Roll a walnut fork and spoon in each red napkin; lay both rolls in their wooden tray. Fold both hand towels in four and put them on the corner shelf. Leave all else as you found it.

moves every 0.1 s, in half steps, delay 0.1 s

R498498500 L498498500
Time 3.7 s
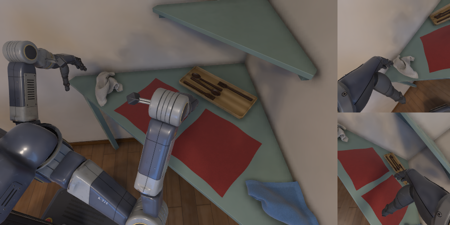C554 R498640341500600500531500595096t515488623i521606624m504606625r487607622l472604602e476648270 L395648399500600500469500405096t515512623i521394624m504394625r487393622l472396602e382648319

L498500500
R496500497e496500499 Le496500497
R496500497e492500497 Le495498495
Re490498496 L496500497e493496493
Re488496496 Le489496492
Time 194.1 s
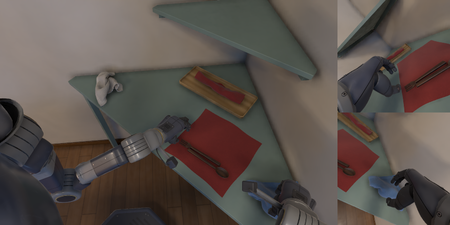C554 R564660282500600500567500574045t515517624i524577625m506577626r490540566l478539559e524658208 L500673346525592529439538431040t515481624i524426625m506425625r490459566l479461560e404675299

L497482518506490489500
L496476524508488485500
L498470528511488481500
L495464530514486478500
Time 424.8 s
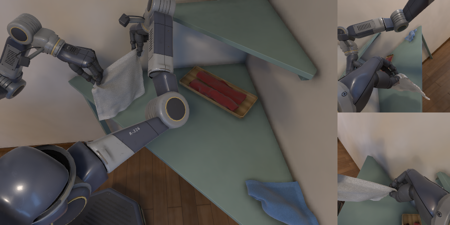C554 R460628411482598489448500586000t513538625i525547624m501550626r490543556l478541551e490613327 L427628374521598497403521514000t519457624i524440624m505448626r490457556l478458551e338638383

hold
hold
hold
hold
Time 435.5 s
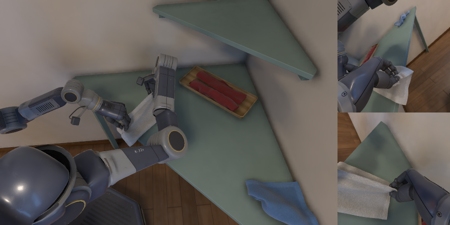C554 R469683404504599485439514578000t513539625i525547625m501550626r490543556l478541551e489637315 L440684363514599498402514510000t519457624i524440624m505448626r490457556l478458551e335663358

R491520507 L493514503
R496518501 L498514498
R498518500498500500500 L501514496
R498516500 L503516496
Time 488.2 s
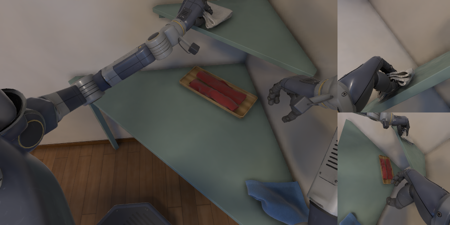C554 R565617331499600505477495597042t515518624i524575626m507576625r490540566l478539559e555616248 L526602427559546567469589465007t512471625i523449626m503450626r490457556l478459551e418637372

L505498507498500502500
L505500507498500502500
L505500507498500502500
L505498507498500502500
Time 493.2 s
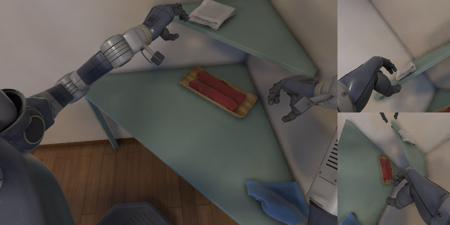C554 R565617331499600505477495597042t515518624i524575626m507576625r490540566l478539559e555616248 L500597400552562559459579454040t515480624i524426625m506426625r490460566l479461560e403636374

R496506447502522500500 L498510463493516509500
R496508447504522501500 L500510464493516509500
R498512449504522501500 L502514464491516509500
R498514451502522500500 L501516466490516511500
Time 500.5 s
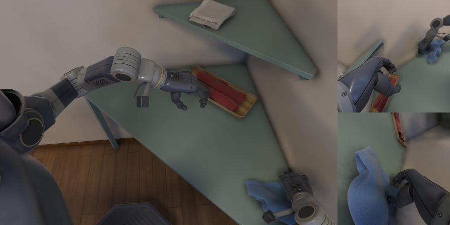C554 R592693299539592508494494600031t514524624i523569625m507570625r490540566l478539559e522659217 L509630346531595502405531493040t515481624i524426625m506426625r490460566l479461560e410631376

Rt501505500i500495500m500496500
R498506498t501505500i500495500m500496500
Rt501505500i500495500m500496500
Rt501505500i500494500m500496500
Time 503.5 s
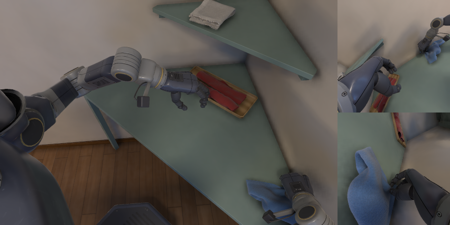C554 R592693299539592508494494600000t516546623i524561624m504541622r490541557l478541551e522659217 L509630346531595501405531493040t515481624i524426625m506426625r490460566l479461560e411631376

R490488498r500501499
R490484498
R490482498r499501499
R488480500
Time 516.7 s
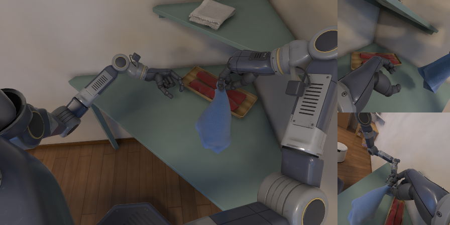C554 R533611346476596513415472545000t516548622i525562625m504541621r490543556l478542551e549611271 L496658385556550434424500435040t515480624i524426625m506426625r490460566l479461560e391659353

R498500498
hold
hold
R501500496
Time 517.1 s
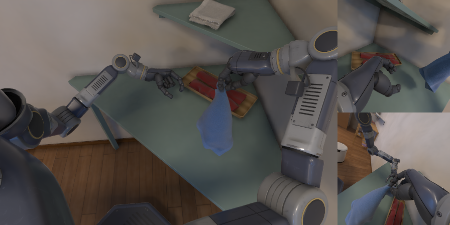C554 R533611346476596513415472546000t516549622i525562625m504541621r490543556l478542551e549611270 L496658385556550434424500435040t515481624i524426625m506426625r490460566l479461560e391659353

hold
hold
hold
hold
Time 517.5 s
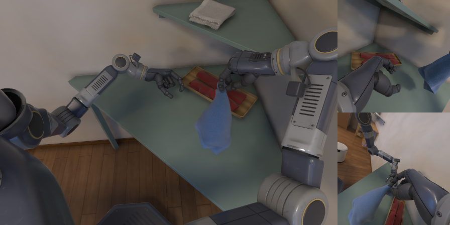C554 R533611346476596513415472546000t516549622i525562625m504540621r490543556l478542551e549611270 L496658385556550434424500435040t515481624i524426625m506426625r490460566l479461560e391659353

hold
hold
hold
hold
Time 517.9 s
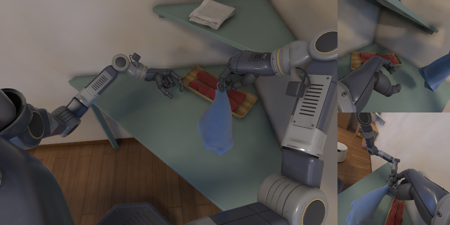C554 R533611346476596513415472546000t516549622i525562625m504540621r490543556l478542551e549611270 L496658385556550434424500435040t515481624i524426625m506426625r490460566l479461560e391659353

hold
hold
hold
hold
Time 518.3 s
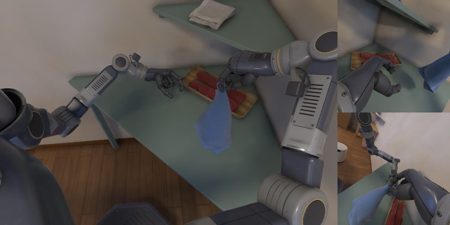C554 R533611346476596513415472546000t516549622i525562625m504540621r490543556l478542551e549611270 L496658385556550434424500435040t515480624i524426625m506426625r490460566l479461560e391659353

hold
hold
hold
hold
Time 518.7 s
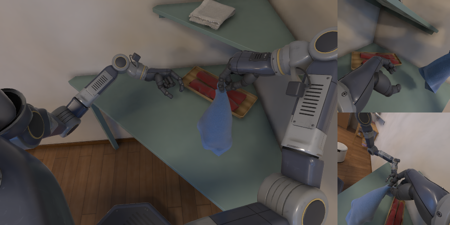C554 R533611346476596513415472546000t516549622i525562625m504540621r490543556l478542551e549611270 L496658385556550434424500435040t515481624i524426625m506426625r490460566l479461560e391659353

hold
hold
hold
hold
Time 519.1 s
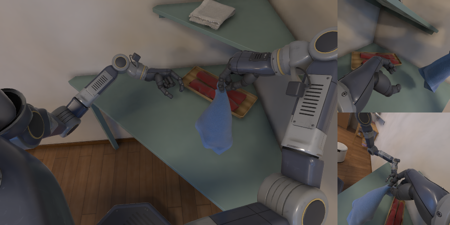C554 R533611346476596513415472546000t516549622i525562625m504540621r490543556l478542551e549611270 L496658385556550434424500435040t515481624i524426625m506426625r490460566l479461560e391659353

hold
hold
hold
hold
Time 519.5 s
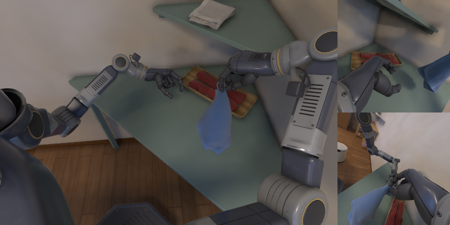C554 R533611346476596513415472546000t516549622i525562625m504540621r490543556l478542551e549611270 L496658385556550434424500435040t515481624i524426625m506426625r490460566l479461560e391659353

hold
hold
hold
hold
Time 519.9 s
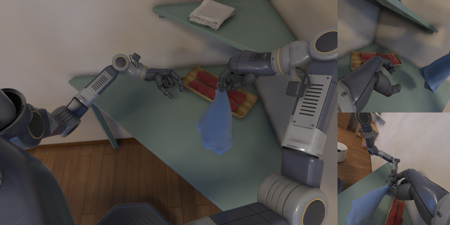C554 R533611346476596513415472546000t516549622i525562625m504540621r490543556l478542551e549611270 L496658385556550434424500435040t515480624i524426625m506426625r490460566l479461560e391659353

hold
hold
L501486466496490497500t500506500i500494500m500494500
L502472434495478495500t500511500i500489500m500489500
L502468423495474493500
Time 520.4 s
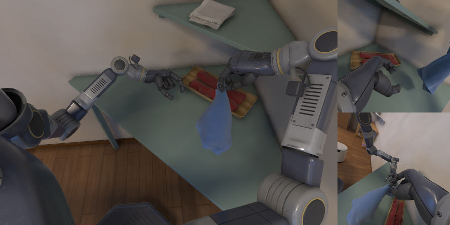C554 R533611346476596513415472546000t516549622i525562625m504540621r490543556l478542551e549611270 L496657382558549436426500433042t515481624i524425625m506425625r490460566l479461560e391660350

L503470428495476491500
L507474432495476491500
L510478439493476493500
L511482443493476493500
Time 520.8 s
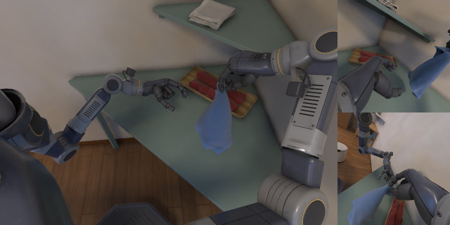C554 R533611346476596513415472546000t516549622i525562625m504540621r490543556l478542551e549611270 L498649366574542448442501418061t515491624i524415625m506415625r490460566l479461560e391670332

L514486450495476491500
L517492456495476491500
L520496461495478493500
L523498467497486495500
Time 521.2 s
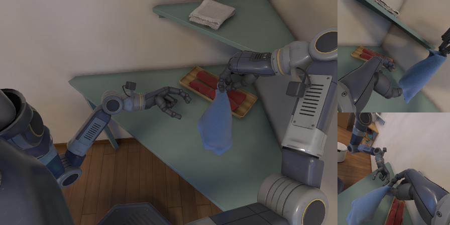C554 R533611346476596513415472546000t516549622i525562625m504540621r490543556l478542551e549611270 L502647356585535461458500409062t515491624i524415625m506415625r490460566l479461560e397674312

L524500473
L526504478
L525506480
R496498499 L527508480
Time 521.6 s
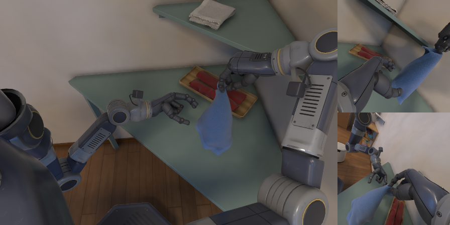C554 R533611346476596513415472546000t516549622i525562625m504540621r490543556l478542551e549611270 L508647350587534464462500407062t515491624i524415625m506415625r490460566l479461560e398674308

L527510482
L528512486e497498544
L530516491e500496549
L533520497e505494545
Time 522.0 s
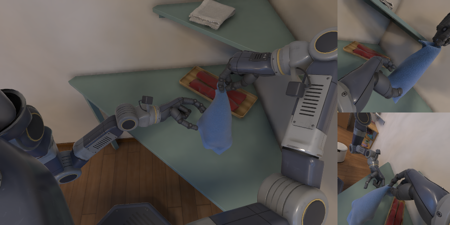C554 R533611346476596513415472546000t516549622i525562625m504540621r490543556l478542551e549611270 L515650347587534464462500407062t515491624i524415625m506415625r490460566l479461560e398674315

L532520501
L518512501
L504504499
hold
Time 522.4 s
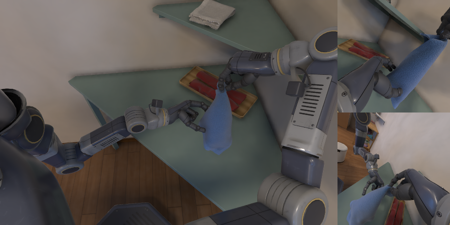C554 R533611346476596513415472546000t516549622i525562625m504540621r490543556l478542551e549611270 L521653347587534464462500407062t515491624i524415625m506415625r490460566l479461560e399673322

hold
hold
hold
L498500502
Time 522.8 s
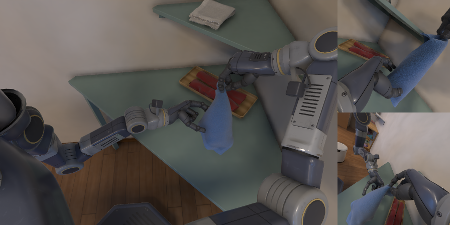C554 R533611346476596513415472546000t516549622i525562625m504540621r490543556l478542551e549611270 L521653347587534464462500407062t515491624i524415625m506415625r490460566l479461560e399673322

hold
L496500499
hold
hold
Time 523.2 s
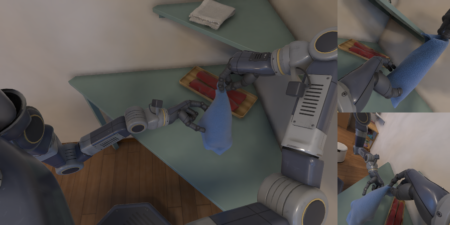C554 R533611346476596513415472546000t516549622i525562625m504540621r490543556l478542551e549611270 L521653347587534464462500407062t515491624i524415625m506415625r490460566l479461560e399673322

hold
hold
hold
hold
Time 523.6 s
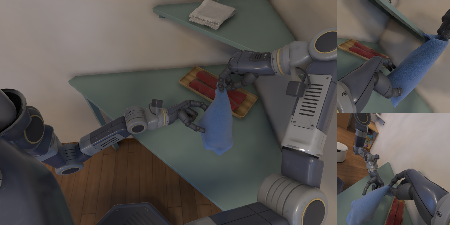C554 R533611346476596513415472546000t516549622i525562625m504540621r490543556l478542551e549611270 L521653347587534464462500407062t515491624i524415625m506415625r490460566l479461560e399673322

hold
hold
hold
hold
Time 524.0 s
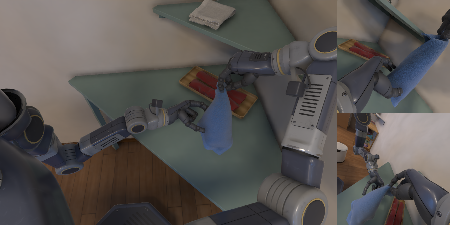C554 R533611346476596513415472546000t516549622i525562625m504540621r490543556l478542551e549611270 L521653347587534464462500407062t515491624i524415625m506415625r490460566l479461560e399673322

L498500500
hold
hold
hold
hold
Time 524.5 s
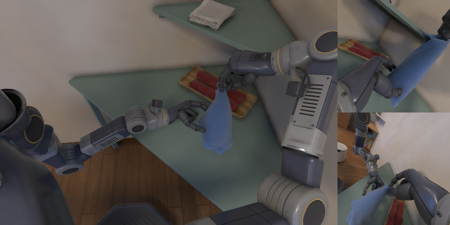C554 R533611346476596513415472546000t516549622i525562625m504540621r490543556l478542551e549611270 L521654347587534464462500407062t515491624i524415625m506415625r490460566l479461560e399673322

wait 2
Lt500497500i500502500m500502500
Lt500493500i500505500m500505500
hold
Lt500495500i500505500m500505500
Lt500496500i500505500m500505500
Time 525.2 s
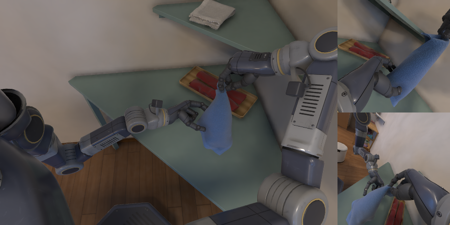C554 R533611346476596513415472546000t516549622i525562625m504540621r490543556l478542551e549611270 L521654347587534464462500407053t515486624i524419625m506419625r490460566l479461560e399673322

Li500505500m500505500
Lt500497500i500505500m500505500
Lt500496500i500505500m500505500
Li500505500m500505500
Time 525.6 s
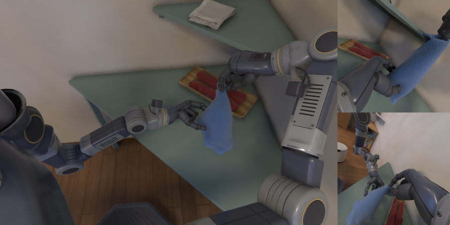C554 R533611346476596513415472546000t516549622i525562625m504540621r490543556l478542551e549611270 L521654347587534464462500407043t515482624i524424625m506424625r490460566l479461560e399673322

Lt500496500i500505500m500505500
Lt500496500i500505500m500505500
Lt500496500i500504500m500505500
Lt500496500i500505500m500505500
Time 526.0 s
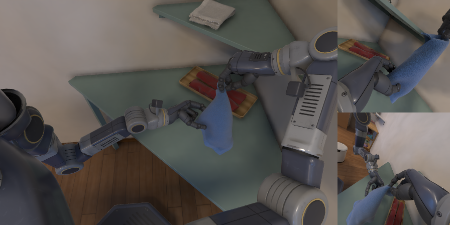C554 R533611346476596513415472546000t516549622i525562625m504540621r490543556l478542551e549611270 L521654347587534464462500407033t515478624i524430625m506430625r490460566l479461560e399673322

Lt500496500i500505500m500505500
Lt500496500i500505500m500505500
Lt500495500i500505500m500505500
Lt500495500i500505500m500505500
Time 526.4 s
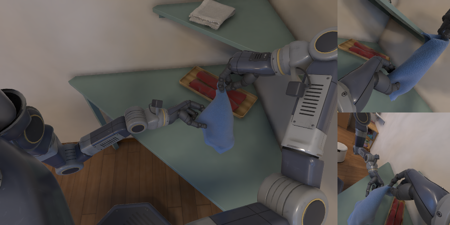C554 R533611346476596513415472546000t516549622i525562625m504540621r490543556l478542551e549611270 L521654347587534464462500407024t515474624i524436625m506436625r490460566l479461560e399673322

Lt500495500i500505500m500505500
Lt500495500i500505500m500505500
Lt500495500i500505500m500505500
Lt499495500i500505500m500505500
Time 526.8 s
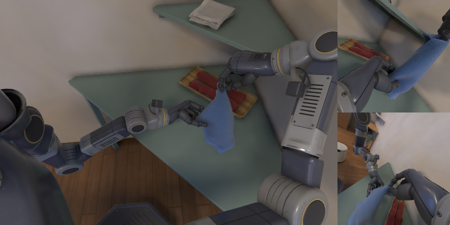C554 R533611346476596513415472546000t516549622i525562625m504540621r490543556l478542551e549611270 L521654347587534464462500407012t516469624i524441625m506442625r490460566l479461560e399673322

Lt499495500i500506500m500506500
Lt500494500i500506500m500506500
Lt500493499i500507499m500507499
Lt500493498i499504498m500503498
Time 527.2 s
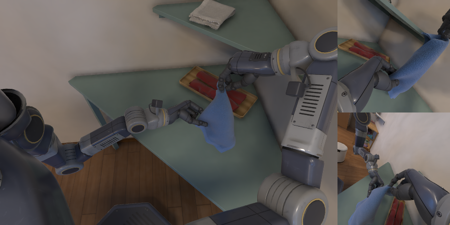C554 R533611346476596513415472546000t516549622i525562625m504540621r490543556l478542551e549611270 L521654347587534464462500407004t515466626i524447626m506447627r490460566l479461560e399673322

Lt501484495i498508497m499508496r500500498l500499498
Lt501476492i496511496m498511494r500500497l500500497
Lt502472490i497511495m498513493l501500497
Lr500500497l501500497
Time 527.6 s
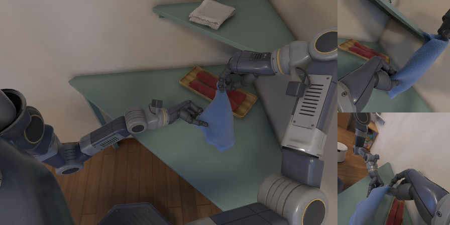C554 R533611346476596513415472546000t516549622i525562625m504540621r490543556l478542551e549611270 L521654347587534464462500407002t515467626i524450625m506449626r490460565l479461558e399673322

Lr500500497
Li495512495l500500498
Lm503508496r500500497l500500498
Ll500500498
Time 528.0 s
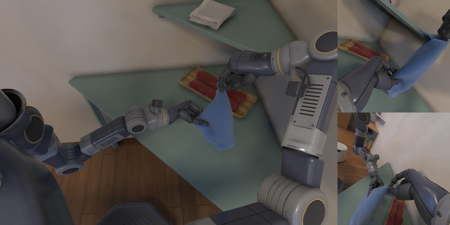C554 R533611346476596513415472546000t516549622i525562625m504540621r490543556l478542551e549611270 L521654347587534464462500407000t517464625i526448626m502453624r491460561l479461555e399673322

Lr500500497l500499498
Ll500499498
Lr499499498
Ll500499499
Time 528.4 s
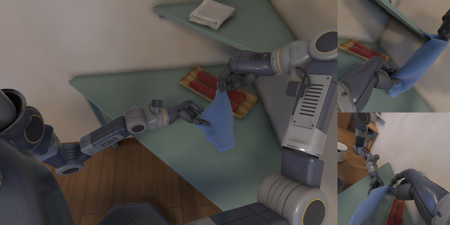C554 R533611346476596513415472546000t516549622i525562625m504540621r490543556l478542551e549611270 L521654347587534464462500407000t519464626i525447626m508452626r491460559l479460553e399673322

Ll500499499
Lr500499499
Ll500499499
Lr500498499
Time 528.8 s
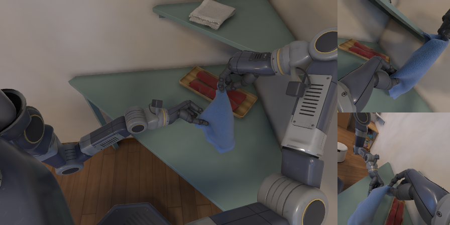C554 R533611346476596513415472546000t516549622i525562625m504540621r490543556l478542551e549611270 L521654347587534464462500407000t519464626i525447626m508452626r490459557l478459551e399673322

hold
hold
hold
hold
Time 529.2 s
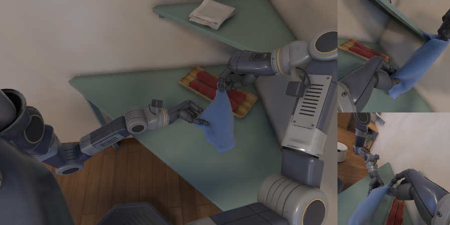C554 R533611346476596513415472546000t516549622i525562625m504540621r490543556l478542551e549611270 L521654347587534464462500407000t519464626i525447626m508452626r490458556l478458551e399673322

hold
hold
R498500498498504500500 L493496505504502503500
R498500498498508500500 L486492512505504505500
R498500500498512502500 L481490517507506507500
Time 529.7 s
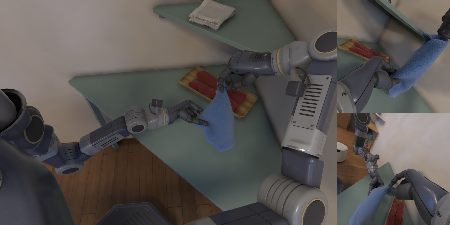C554 R533611346476596513416473547000t516549622i525562625m504540621r490543556l478542551e549611270 L520653348587535464462500408000t519464626i525447626m508452626r490458556l478458551e398673323

R498500500498512502500 L481488517509508509500
R498502498498514502500 L479486519511508510500
R498504498498516502500 L478484523511508510500
R498504498498516502500 L478484523511508510500
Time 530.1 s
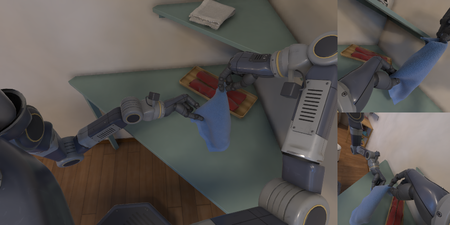C554 R533612346476596513421473555000t516549622i525562625m504540621r490543556l478542551e550613268 L516651352582543462457503410000t519464626i525447626m508452626r490458556l478458551e397671329

R498504500498516502500 L476482525513510510500
R496506499498518502500e505510483 L476480525513510510500
R496506499496518501500 L476478527512510512500
R496506501495518503500 L476478525512510512500e486464561
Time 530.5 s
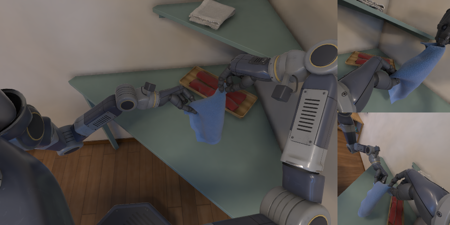C554 R533613346476596515429473565000t516549622i525562625m504540621r490543556l478542551e551616264 L511648358576552461450508414000t519464626i525447626m508452626r490458556l478458551e394667340

R496508501497520504500 L476478527512510512500e485462558
R494510501498520502500 L476476527514510512500e487460555
R494512501496520501500 L478474525514510512500
R494512501496520501500 L478474525514512512500
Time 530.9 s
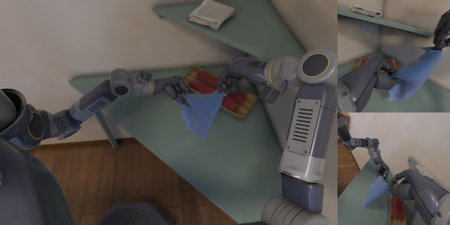C554 R532615347477596515440474576000t516549622i525562625m504540621r490543556l478542551e551619261 L506644364567563461443511419000t519464626i525447626m508452625r490458556l478458551e391659352

R491512503498520502500 L478474525514512512500
R491512503498520502500 L480472525512510512500
R491512503495520503500 L482472524512510512500
R489512504495520503500 L483472520514510512500
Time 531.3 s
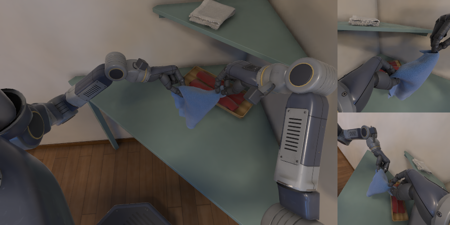C554 R531618348478596516451475584000t515549622i525562625m504540621r490543556l478542551e551622258 L502639369559572463436513424000t519464626i525447626m508452625r490458556l478458551e390650362

R489512504498518502500 L483474520514510512500
R489512504498518502500 L485474520513510510500
R491512505498518502500e502504490 L487474516511510510500
R491512505498516502500 L488476514511508510500
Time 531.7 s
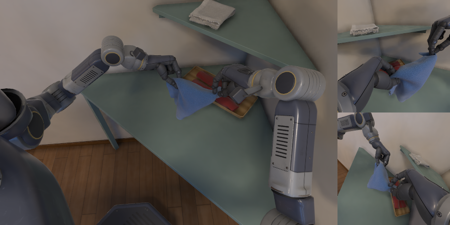C554 R529621349478596517466477591000t515549622i525562625m504540621r490543556l478542551e551625256 L497633374548581467428514432000t519464626i524447626m508452625r490458556l478458551e389641369

R489512504498516502500 L488478514511508510500e499460522
R489510504498514502500 L490478513511506510500
R489510504498512502500 L490480511509506507500
R490510502498512502500 L493482509507506505500
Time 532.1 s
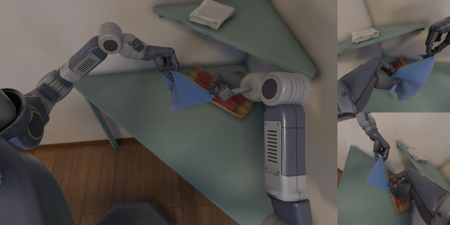C554 R527624351479596517478478595000t515549622i525562625m504540621r490543556l478542551e551626255 L495629378540587471424514437000t519464626i524447626m508452625r490458556l478458551e389633374

R491508503498510500500 L495486507507506505500
L496490501
R498500500500502500500 L498496500502500502500
hold
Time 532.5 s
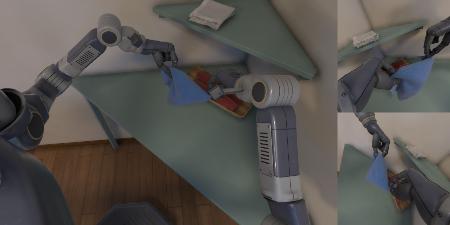C554 R526626352480596517484479597000t515549622i525562625m504540621r490543556l478542551e550626255 L493626380536590473421514441000t519464626i524447626m508452625r490458556l478458551e389629376

R498498498 L498498498500500500500
hold
hold
hold
hold
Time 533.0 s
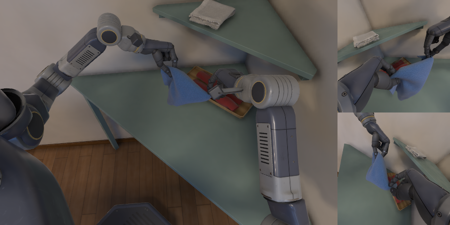C554 R526626352479596517485479597000t515549622i525562625m504540621r490543556l478542551e550626255 L493626380535590474421514441000t519464626i524447626m508452625r490458556l478458551e390629376

hold
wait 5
R488524484 L488524486506498501500
R476550472500502498500 L478548472510498500500
R474558472 L477556468510498500500
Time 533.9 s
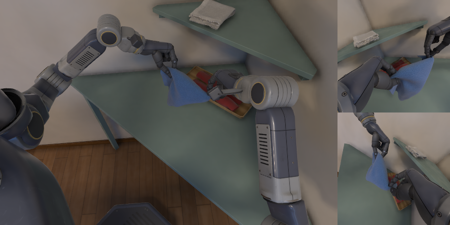C554 R525628351480596517485479597000t515549622i525562625m504540621r490543556l478542551e550628254 L492628379535590475421514440000t519464626i524447626m508452625r490458556l478458551e388630375

R478556474500502498500e485540469 L478554472510496500500e472538471
R483554479e484536471 L483554477512496502500
R486552484500502498500e482534475 L487552482512498502500
R488550488500502498500 L488548484510498500500
